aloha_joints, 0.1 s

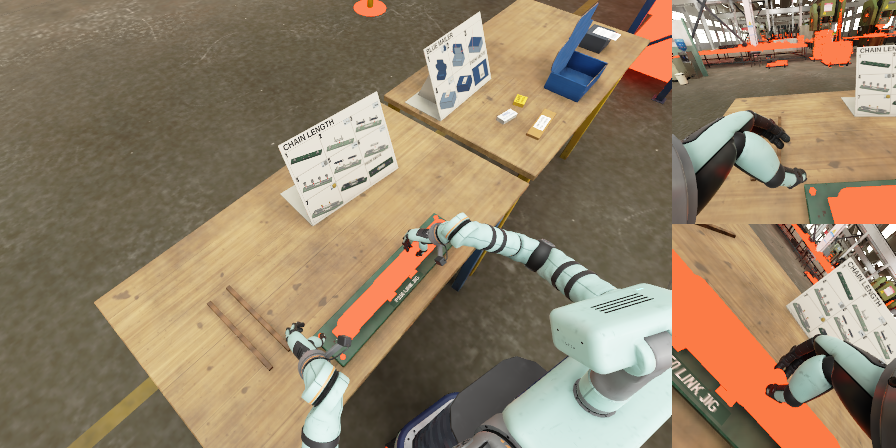R joints 64 30 -35 101 74 -110 73, 561 -50 944, 0 0 -100, 94 35 0, 17, tips 13 23 104, 18 54 105, 4 52 105. L joints 15 64 24 130 91 -98 110, 469 348 1049, 36 -53 -76, -82 -57 1, 41, tips 12 -12 105, 18 -66 106, 4 -66 106. Torso joints 209. Base. Camera 169 466 1916, 50 -31 -81, -53 -85 0
[0.267, 1.123, 0.410, 2.268, 1.581, -1.709, 1.921, 0.51, 0.012, -0.012, 0.105, 0.018, -0.066, 0.106, 0.004, -0.066, 0.106, 1.122, 0.519, -0.616, 1.759, 1.289, -1.924, 1.274, 0.21, 0.013, 0.023, 0.104, 0.018, 0.054, 0.105, 0.004, 0.052, 0.105, 0.209, 0.000, 0.000, 0.000]

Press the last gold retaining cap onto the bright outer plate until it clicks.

[0.266, 1.124, 0.414, 2.269, 1.584, -1.710, 1.921, 0.52, 0.012, -0.012, 0.105, 0.018, -0.066, 0.106, 0.004, -0.066, 0.106, 1.129, 0.520, -0.617, 1.763, 1.299, -1.933, 1.284, 0.03, 0.016, 0.042, 0.098, 0.017, 0.041, 0.101, 0.004, 0.047, 0.103, 0.209, 0.000, 0.000, 0.000]
